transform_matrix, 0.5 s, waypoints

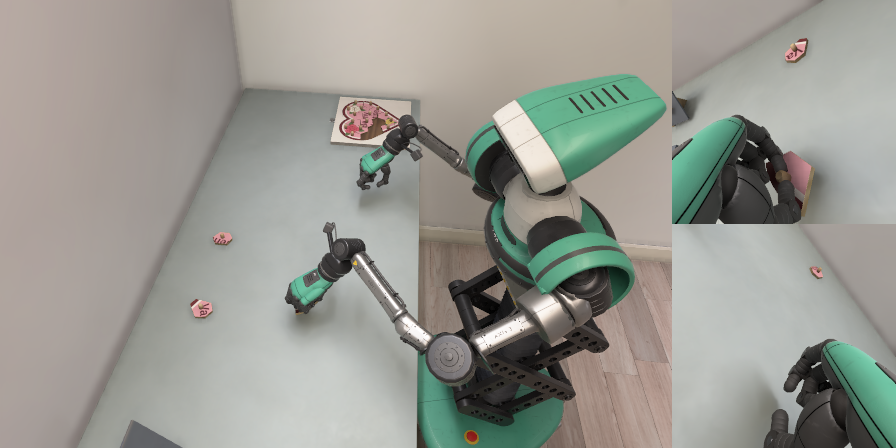R 340 -410 884, 0 -2 -100, 97 22 0, 10, tips 18 29 107, 18 65 108, 6 43 74, -10 40 66, -21 39 59. L 583 -4 870, 0 -2 -100, -99 -17 1, 1, tips 18 -34 106, 19 -57 108, 6 -43 67, -10 -41 60, -21 -40 54. Base. Camera 615 791 1942, -9 -70 -70, -99 13 0
right matrix: -0.223 0.975 0.005 0.340 0.975 0.223 -0.017 -0.410 -0.018 0.001 -1.000 0.884; gripper: 0.010; thumb: 0.018 0.029 0.107; index: 0.018 0.065 0.108; middle: 0.006 0.043 0.074; ring: -0.010 0.040 0.066; little: -0.021 0.039 0.059
left matrix: 0.169 -0.986 -0.004 0.583 -0.985 -0.168 -0.022 -0.004 0.021 0.008 -1.000 0.870; gripper: 0.001; thumb: 0.018 -0.034 0.106; index: 0.019 -0.057 0.108; middle: 0.006 -0.043 0.067; ring: -0.010 -0.041 0.060; little: -0.021 -0.040 0.054
base: 0.000 0.000 0.000

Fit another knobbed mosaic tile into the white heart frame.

right matrix: -0.253 0.967 0.006 0.341 0.967 0.253 -0.007 -0.403 -0.008 0.004 -1.000 0.884; thumb: 0.018 0.029 0.106; middle: 0.006 0.044 0.074
left matrix: 0.700 -0.714 0.010 0.605 -0.714 -0.700 -0.002 -0.037 0.008 -0.006 -1.000 0.864; gripper: 0.000; thumb: 0.018 -0.037 0.105; index: 0.019 -0.055 0.107
